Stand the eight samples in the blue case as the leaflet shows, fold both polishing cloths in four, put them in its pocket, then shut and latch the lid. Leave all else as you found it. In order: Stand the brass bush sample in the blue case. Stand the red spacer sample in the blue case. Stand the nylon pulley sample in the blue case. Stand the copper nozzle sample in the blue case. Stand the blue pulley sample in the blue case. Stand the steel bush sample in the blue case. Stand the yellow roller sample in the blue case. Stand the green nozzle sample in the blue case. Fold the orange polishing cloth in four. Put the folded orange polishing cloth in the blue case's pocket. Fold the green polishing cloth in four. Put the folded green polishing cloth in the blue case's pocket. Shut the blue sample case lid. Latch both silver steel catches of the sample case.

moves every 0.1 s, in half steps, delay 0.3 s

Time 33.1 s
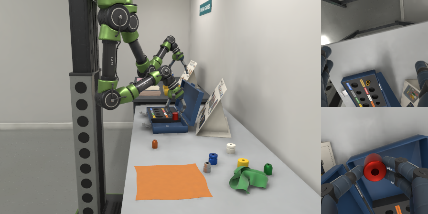C514 R520606640500600500400500505026t500477645i512521647m488520646e438575588 L533567799500600500596501473126t500575645i512426647m488426647e475561746

R487496624502492504500
R489496624502492504500
R489496624
R489496624500494502500
R489496624500494502500
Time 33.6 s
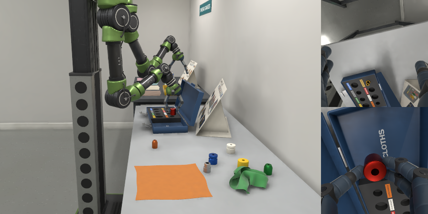C514 R518606663498600499400498499026t500477645i512521647m488520646e449575599 L533567799500600500596501473126t500575645i512426647m488426647e475561746

R491498624500492502500
R491496624502492502500
R489496622502492502500
R489496622502492502500
R489496622
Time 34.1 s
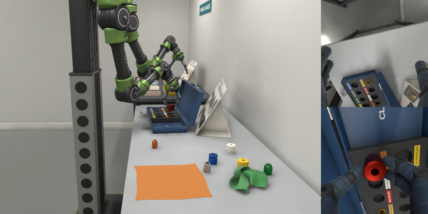C514 R517606688497600499400497494026t500477645i512521647m488520646e458572616 L533567799500600500596501473126t500575645i512426647m488426647e475561746

R489500622502494502500
R489508616500492502500
R493530590
R494550558
R496554528
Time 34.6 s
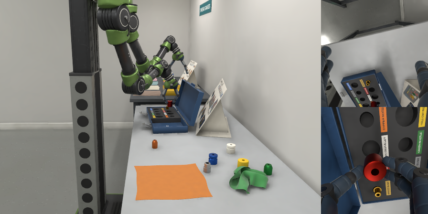C514 R515606713495600499401495489026t500477645i512521647m488520646e464564635 L533567799500600500596501473126t500575645i512426647m488426647e475561746

R496544510
R498528502
R498514498502500500500
Ri500487495
R498500498
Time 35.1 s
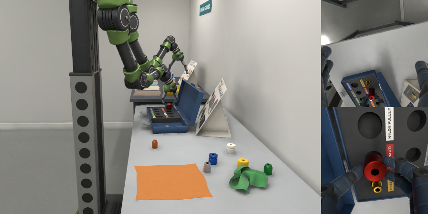C514 R515615721495600498401495488026t500477645i512521647m488520646e466561641 L533567799500600500596501473126t500575645i512426647m488426647e475561745

hold
hold
R498500498
R498502498
R498506498
R498508498
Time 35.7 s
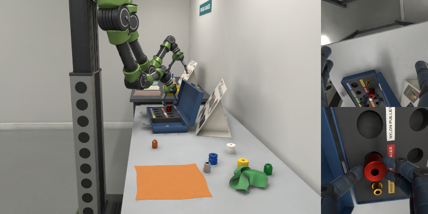C514 R515616721495600499401495487026t500477645i512520646m488520646e465561640 L533567799500600500596501473126t500575645i512426647m488426647e475561746

R498510498
R498512498
R498512498
R498512498
R498512498
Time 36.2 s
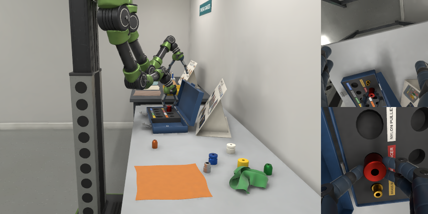C514 R515618721495600499401495487026t500477645i512520646m488520646e465561640 L533567799500600500596501473126t500575645i512426647m488426647e475561746

R498512498
R498510498
R498508498
hold
hold
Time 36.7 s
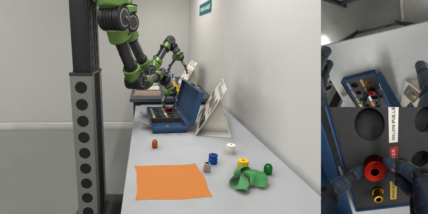C514 R515621721495600499401495487026t500477645i512520646m488520646e466561640 L533567799500600500596501473126t500575645i512426647m488426647e475561746

hold
Rt500506499i500493498m500496499
Rt500501500i500499500m500499500
Rt500498500i500501500m500502500
R498500498t500497500i500503500m500503500
Rt500496500i500503500m500504500
Rt500493500i500508500m500508500
Rt500492501i500506500
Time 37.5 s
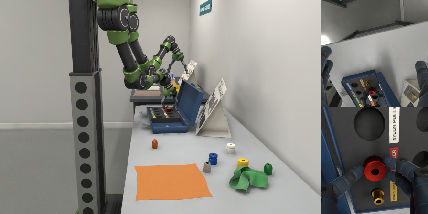C514 R515621721495600499401495487031t500475645i512523647m488523647e465561640 L533567799500600500596501473126t500575645i512426647m488426647e475561746

Rt500492501
Rt500493501
Rt500494500
hold
hold
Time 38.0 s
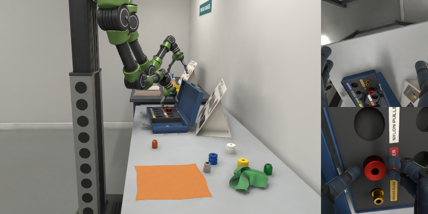C514 R515621721495600499401495487045t500468645i512529647m488530647e465561640 L533567799500600500596500473126t500575645i512426647m488426647e475561746

hold
R498490498t500492500i500506500m500506500
R498478496t500488500i500510500m500509500
R498452496t500492500
R498432490t500500501
R500426466500504500500t500504501
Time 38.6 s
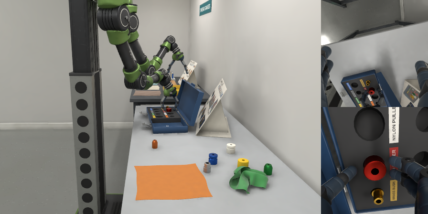C514 R515620721495600499401495488058t500459645i512534647m488534647e465561640 L533567799500600500596501473126t500575645i512426647m488426647e475561746

R500434434500506500500t500504500
R501454406500510498500
R501474386500510498500
R501488378500512498500
R501496374498512498500
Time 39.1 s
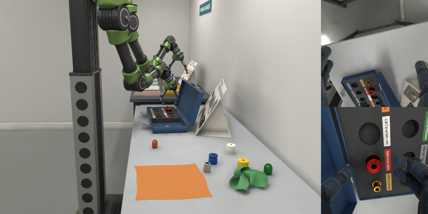C514 R515608713495600500401495490062t500460646i512539647m488539647e464564634 L533567799500600500596500473126t500575645i512426647m488426647e475561746

R501498374498512498500
R501498374498512498500
R503498374500512498500
R501498374500512498500
R501498374498512498500
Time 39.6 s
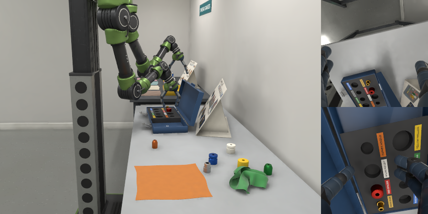C514 R516607689497600500400497498062t500460645i512539647m488539647e458572616 L533567799500600500596501473126t500575645i512426647m488426647e475561746

R501498374498514498500
R501498374498514498500
R501498374500512498500
R503498374500512498500
R505498374500512498500
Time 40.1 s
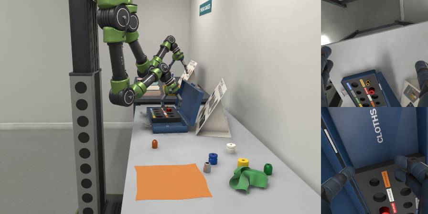C514 R516606664498600500400498507062t500460645i512539647m488539647e449575599 L533567799500600500596500473126t500575645i512426647m488426647e475561746

R511498376498512498500
R517498376498514498500
R527498378498514498500
R535500382500516498500
R545500384500516498500
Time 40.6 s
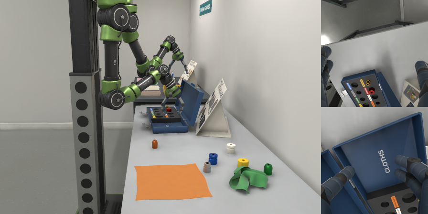C514 R518606639499600501401499516062t500460645i512539647m488539647e438575588 L533567799500600500596500473126t500575645i512426647m488426647e475561746

R553500388500518498500
R563500394498520500500
R571500398498520500500
R579500404500520500500
R583502408500520500500
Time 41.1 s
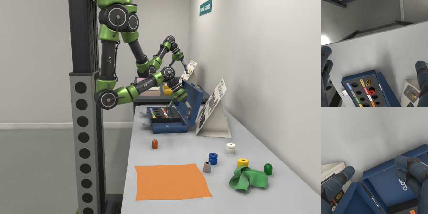C514 R527606616499600501404499527062t500460645i512539647m488539647e434575590 L533567799500600500596500473126t500575645i512426647m488426647e475561746

R588502412500520500500
R592502415500520502500
R594500415500520502500
R594500417500520502500
R594500417500520500500
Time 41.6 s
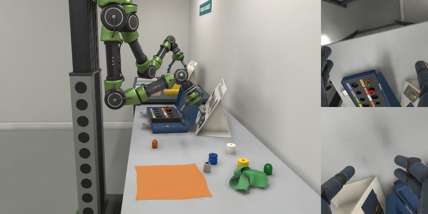C514 R544607598498600502408497540062t500460645i512539647m488539647e447576594 L533567799500600500596500473126t500575645i512426647m488426647e475561746

R592500417500520500500
R592500417500520500500
R592500417500520500500
R594502417500522500500
R592508419500522502500
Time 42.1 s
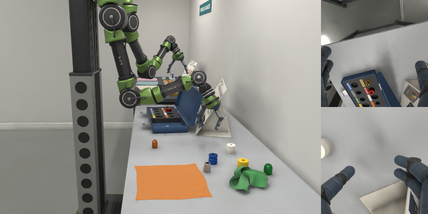C514 R563607582496600503415495553062t500460645i512539647m488539647e467573593 L533567799500600500596500473126t500575645i512426647m488426647e475561746

R580530428500520502500
R566556442498514500500
R540576462
R520582480
R504572490
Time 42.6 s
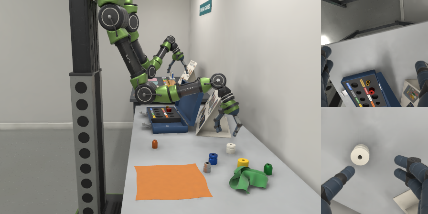C514 R581612567495600504423494564062t500460645i512539647m488539647e485566588 L533567799500600500596501473126t500575645i512426647m488426647e475561746

R500552496500500498500
R498530498
R498514500
hold
hold
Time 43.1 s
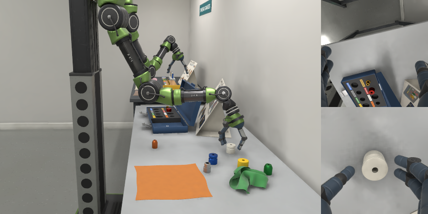C514 R584625564496600503424494565062t500460645i512539647m488539647e487565587 L533567799500600500596500473126t500575645i512426647m488426647e475561746

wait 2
R498496498t500505500i500495500m500495500
R500494498
Rt500505500i500495500m500495500
R500496500t500505500i500495500m500495500
Rt500505500i500495500m500495500
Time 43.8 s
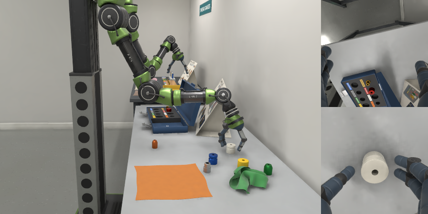C514 R584625564496600503424495565058t500462645i512537647m488537647e487565587 L533567799500600500596501473126t500575645i512426647m488426647e475561746

Rt500505500i500495500m500495500
Rt500505500i500494500m500494500
Rt500505500i500494500m500494500
Rt500505500i500494500m500494500
Rt500505500i500494500m500494500
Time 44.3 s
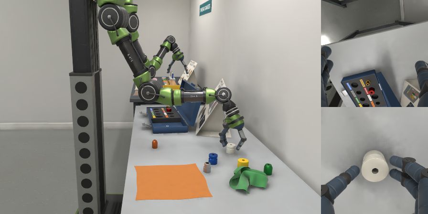C514 R584625564496600503424495565044t500469645i512530647m488530647e487565587 L533567799500600500596501473126t500575645i512426647m488426647e475561746

Rt500500499i500499500m500494500
Rt500503499i500497499m500498499
Rt500508498i500493498m500495498
Rt500512498i500492498m500494498
Rt500511497
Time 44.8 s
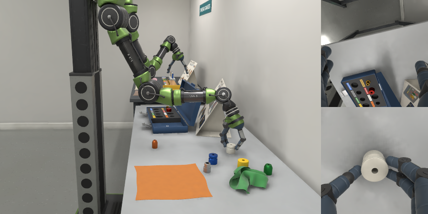C514 R584625564496600503424495565035t500472645i512525647m488523647e487565587 L533567799500600500596501473126t500575645i512426647m488426647e475561746

Ri500492498
R498496498m500493498
R498488498t500509498
R498476498
R498452498
R494430500
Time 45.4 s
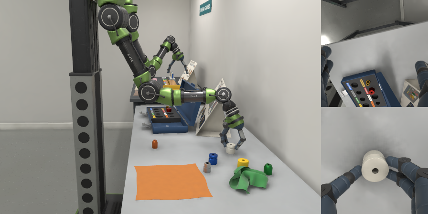C514 R584624564496600503424495565033t500474645i512525647m488523647e487565587 L533567799500600500596501473126t500575645i512426647m488426647e475561746

R484410510
R468406522500498500500
R444426540500490500500t500510497i500491497
R422452556500480498500t500511497i500490497m500492498
R408478569500474498500t500512496i500489497m500491497
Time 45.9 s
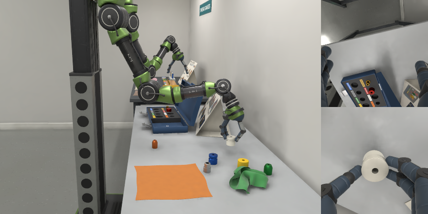C514 R581609566496600503424495564033t500474645i512525647m488523647e486566588 L533567799500600500596501473126t500575645i512426647m488426647e475561746

R400490573500474498500t500513496m500490497
R398496575500476500500
R398498575500476500500
R398498575500476498500
R398498575500476498500
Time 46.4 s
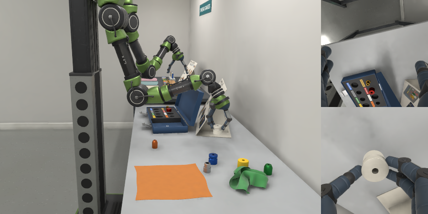C514 R565605579498600502415497553033t500474645i512525647m488523646e469573592 L533567799500600500596501473126t500575645i512426647m488426647e475561746

R396498575500476498500
R398500577500476500500
R400500579500476500500
R404500583500476498500
R410498589500476498500
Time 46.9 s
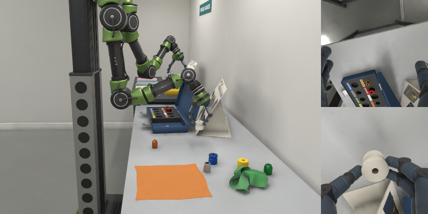C514 R545605595499600501407499538033t500474645i512525647m488523646e448576594 L533567799500600500596501473126t500575645i512426647m488426647e475561746

R419498594500476498500
R429498602502478500500
R437498606502480500500
R449500612502482502500
R459500616502484502500
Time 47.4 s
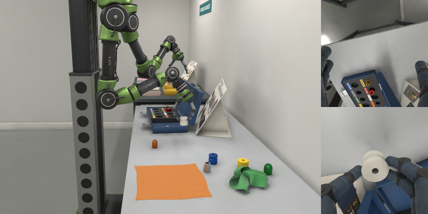C514 R528605613500600500402500522033t500474645i512525647m488523646e433575590 L533567799500600500596501473126t500575645i512426647m488426647e475561746

R469498620502486504500
R479498624502486504500
R485498626502488504500
R489498626502488502500
R491498626502488502500
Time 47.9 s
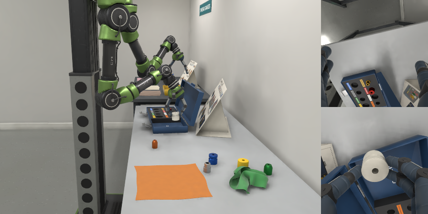C514 R521605637499600500401499511033t500474645i512525647m488523646e438575589 L533567799500600500596501473126t500575645i512426647m488426647e475561746

R491496624502488502500
R491496624502488502500
R491496624500488502500
R491498626500488502500
R491498626502488502500
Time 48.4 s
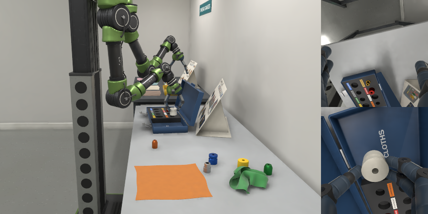C514 R519605662498600500400498502033t500474645i512525647m488523646e450575600 L533567799500600500596501473126t500575645i512426647m488426647e475561746

R491498624502488504500
R491498624502486502500
R491500624502486502500
R491506618502486502500
R493528592
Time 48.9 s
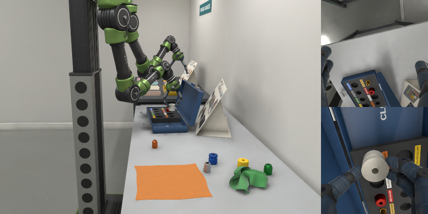C514 R518605688496600499400496494033t500474645i512525647m488523646e459572616 L533567799500600500596501473126t500575645i512426647m488426647e475561746

R494550560
R496556528
R496546510
R498528500
R498514498
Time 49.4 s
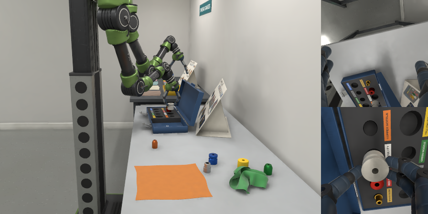C514 R517611705495600499401495488033t500474645i512525647m488523646e463567628 L533567799500600500596501474126t500575645i512426647m488426647e475561746

hold
hold
hold
hold
R498500498
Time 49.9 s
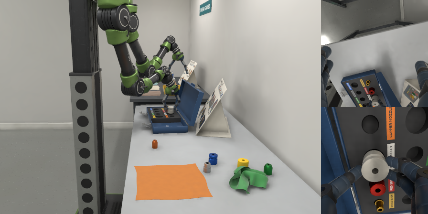C514 R517615706495600500401495488033t500474645i512525647m488523646e463568628 L533567799500600500596501473126t500575645i512426647m488426647e475561746

R496502498
R496506500
R496508500
R498510498
R498512498
R498512498
R498512498
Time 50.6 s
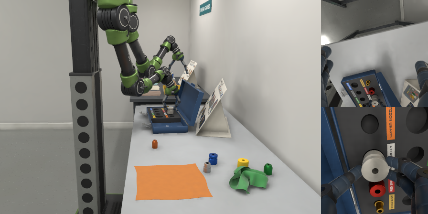C514 R517616706495600500401495488033t500474645i512525647m488523646e463568628 L533567799500600500596501473126t500575645i512426647m488426647e475561746

R498512498
R498512498
R498510498
R498508498
hold
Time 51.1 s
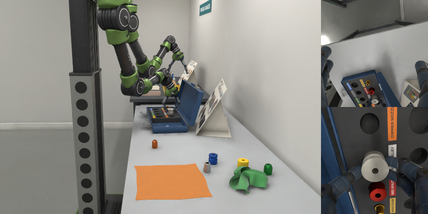C514 R517619706495600500401495488033t500474645i512525647m488523646e462568627 L533567799500600500596501473126t500575645i512426647m488426647e475561746

hold
hold
hold
Rt500506499i500494499m500495499
Rt500500501i500499500m500499500
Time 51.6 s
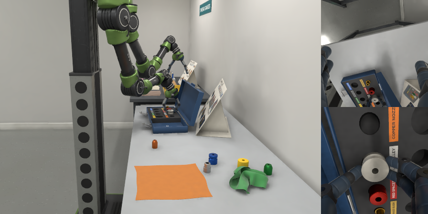C514 R517620706495600500401495488033t500474645i512525647m488523646e462568627 L533567799500600500596501473126t500575645i512426647m488426647e475561746

Rt500498500i500501500m500502500
Rt500498500i500503500m500503500
Rt500497499i500504500m500504500
Rt500494500i500506500m500508500
Rt500495500
Rt500497500
Rm500502500
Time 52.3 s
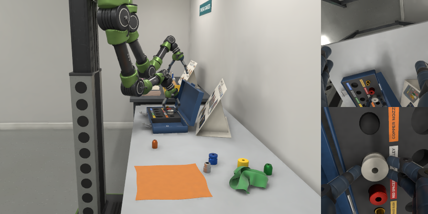C514 R517620706495600500401495488040t500471645i512529647m488527647e462568627 L533567799500600500596501473126t500575645i512426647m488426647e475561746

hold
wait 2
R498490498i500499500m500499500
R498476498
R498452496
R498432490
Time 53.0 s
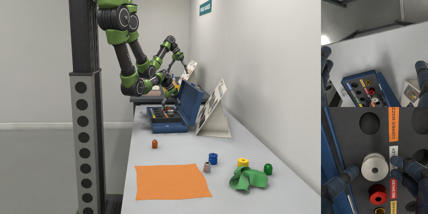C514 R517620706495600500401495488049t500467645i512532647m488532647e462568627 L533567799500600500596501473126t500575645i512426647m488426647e475561746

R496426466500504500500
R492434436500510498500
R489456406498514498500
R487474388498516498500
R487488378498518498500
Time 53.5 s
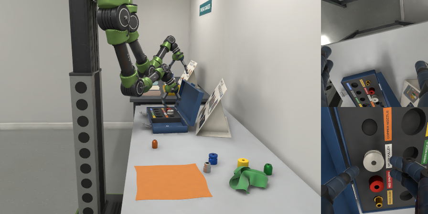C514 R517609702495600500401495490048t500467645i512532647m488532647e462569625 L533567799500600500596501473126t500575645i512426647m488426647e475561746

R485494374500518498500
R485496374500518498500
R485496374498518498500
R485498374498518498500
R485498374498518498500
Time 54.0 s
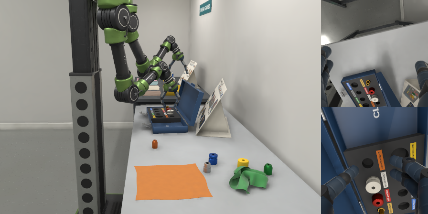C514 R514605679497600501400497501048t500467645i512532647m488532647e454574608 L533567799500600500596501473126t500575645i512426647m488426647e475561746

R485498374498518498500
R485498376498518498500
R483498376498520498500
R481500376500520496500
R479500374500522498500
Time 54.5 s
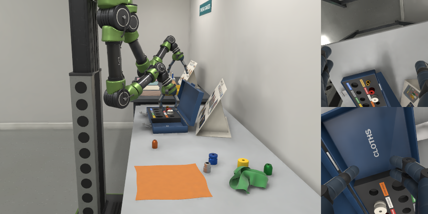C514 R512605654498600500401498514048t500467645i512532647m488532647e443575592 L533567799500600500596500473126t500575645i512426647m488426647e475561746

R479502374500524498500
R477502376500528500500
R475504376500532502500
R473504378500534502500
R471506378500536502500
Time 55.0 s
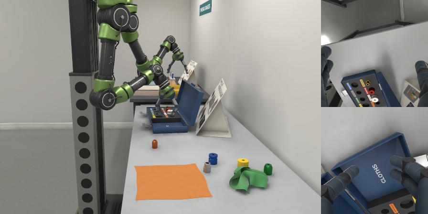C514 R508605629499600501404499529048t500467645i512532647m488532647e428573580 L533567799500600500596500473126t500575645i512426647m488426647e475561746

R469508378500538502500
R467508378500540504500
R465510378500540504500
R465510378502540504500
R467512384502540504500
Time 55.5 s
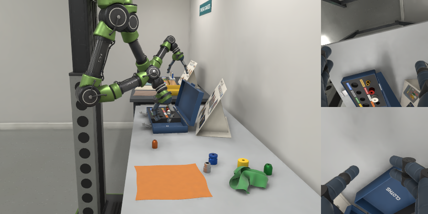C514 R502607605497600503415496552048t500467645i512532647m488532647e411568580 L533567799500600500596500473126t500575645i512426647m488426647e475561746

R469518392500540504500
R473538408500532502500
R478560426500522502500
R486580450
R492586472498506500500
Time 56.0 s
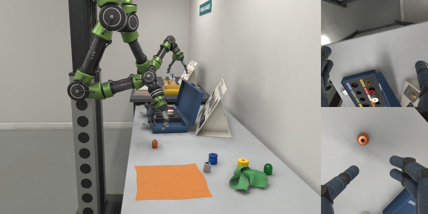C514 R496610583496600506432493573048t500467645i512532647m488532647e401565596 L533567799500600500596500473126t500575645i512426647m488426647e475561746

R494572488
R496552496
R498530498
R498516498
hold
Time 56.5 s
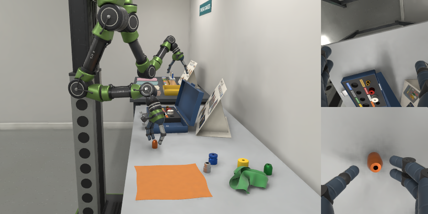C514 R494625577495600505436493577048t500467645i512532647m488532647e401564602 L533567799500600500596501473126t500575645i512426647m488426647e475561746

hold
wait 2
R496498500t500505500i500494500m500495500
hold
Rt500505500i500494500m500495500
Rt500505500i500494500m500495500
